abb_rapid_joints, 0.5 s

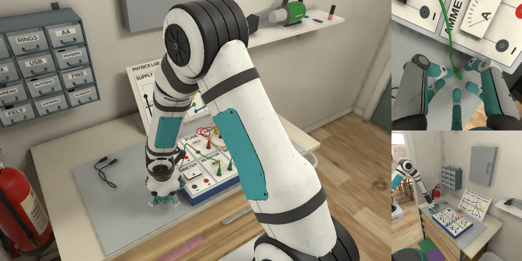R joints -7 37 124 -62 12 -83, 536 15 43, 25 -15 -96, -83 47 -29, 37, tips 0 -26 133, 33 -11 146, 15 21 133, -15 21 133, -33 -10 147. Torso joints 729. Base. Camera -35 255 811, 66 -41 -63, -52 -85 1
MoveAbsJ [-7.0,37.2,123.6,-62.0,11.5,-82.9], vmax, fine, tool0;
g_MoveTo 36.6;
Set_thumb [0.0,-26.5,132.5];
Set_index [33.1,-10.7,146.4];
Set_middle [15.4,21.2,132.6];
Set_ring [-15.2,21.4,132.9];
Set_little [-33.5,-10.4,146.7];
Set_torso [728.5];
Set_base [0.0,0.0,0.0];

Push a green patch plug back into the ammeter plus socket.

MoveAbsJ [-7.5,37.6,123.0,-60.7,12.6,-80.9], vmax, fine, tool0;
g_MoveTo 36.3;
Set_index [32.8,-10.6,146.3];
Set_middle [15.2,21.0,132.9];
Set_ring [-15.7,21.8,132.5];
Set_little [-33.6,-10.7,146.9];
Set_base [-0.1,0.0,0.0];
